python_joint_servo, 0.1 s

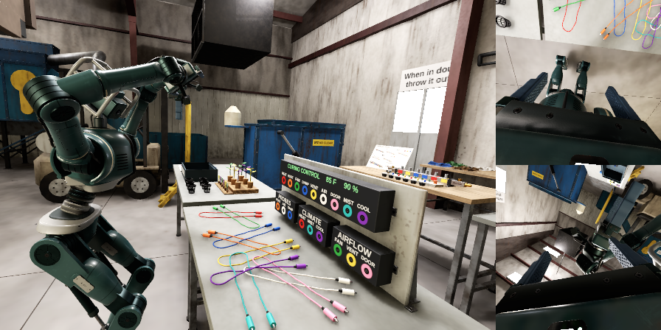R joints -12 123 46 99 17 47 -95, 392 -138 618, 25 97 -2, -79 19 -59, 110. L joints 157 0 -118 64 -21 104 -125, 352 -18 493, 0 0 -100, 0 -100 0, 110. Torso joints 334. Base. Camera 415 -1125 469, 22 96 -16, 97 -22 5
right.servo_j([-0.214, 2.155, 0.803, 1.724, 0.295, 0.814, -1.667])
right.gripper.move(0.110)
left.servo_j([2.741, 0.001, -2.065, 1.115, -0.362, 1.812, -2.190])
left.gripper.move(0.110)
torso.move(0.334)
base.move(0.000, 0.000, 0.000)

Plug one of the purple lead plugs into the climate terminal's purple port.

right.servo_j([-0.260, 2.057, 0.845, 1.793, 0.475, 0.533, -1.426])
